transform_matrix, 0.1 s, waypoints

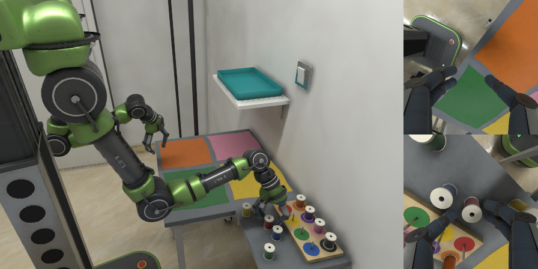R 582 -303 43, 0 0 -100, -53 85 0, 43, tips 0 -31 145, 12 30 147, -12 30 147. L 328 191 132, 0 0 -100, 94 34 0, 46, tips 0 32 146, 12 -31 147, -12 -31 147. Base. Camera 106 -830 777, 34 80 -50, 91 -41 -3
right matrix: -0.845 -0.535 -0.002 0.582 -0.535 0.845 0.003 -0.303 0.000 0.003 -1.000 0.043; gripper: 0.043; thumb: 0.000 -0.031 0.145; index: 0.012 0.030 0.147; middle: -0.012 0.030 0.147
left matrix: -0.345 0.939 0.000 0.328 0.939 0.345 0.001 0.191 0.001 0.000 -1.000 0.132; gripper: 0.046; thumb: 0.000 0.032 0.146; index: 0.012 -0.031 0.147; middle: -0.012 -0.031 0.147
base: 0.000 0.000 0.000

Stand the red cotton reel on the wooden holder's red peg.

right matrix: -0.845 -0.535 -0.002 0.582 -0.535 0.845 0.003 -0.303 0.001 0.003 -1.000 0.042; thumb: 0.000 -0.029 0.145; index: 0.012 0.028 0.147; middle: -0.012 0.027 0.147
left matrix: -0.348 0.938 -0.001 0.328 0.938 0.348 0.000 0.191 0.001 -0.001 -1.000 0.132; thumb: 0.000 0.033 0.146; index: 0.012 -0.031 0.146; middle: -0.012 -0.031 0.146
